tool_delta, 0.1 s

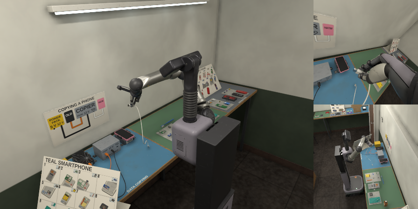R -175 536 1111, -35 93 7, 25 2 97, 3, tips 11 29 105, 21 43 106, 5 47 105, -8 36 47. Base. Camera 917, -2 44 90, 100 5 0

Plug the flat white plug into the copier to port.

R488488547509501511497t503514495i497492497m500494497r500500500 B500500500
